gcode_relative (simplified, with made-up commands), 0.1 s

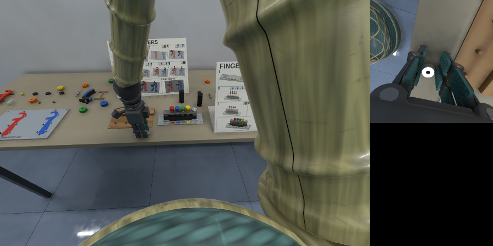R 588 33 21, 1 0 -100, 97 -25 1, 26. Base. Head -17 46. Camera 127 -24 512, 66 -20 -72, -29 -96 0

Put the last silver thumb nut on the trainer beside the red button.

G91 G1 X0.0 Y0.0 Z0.0 A0.0 B0.0 C0.0 S20.2
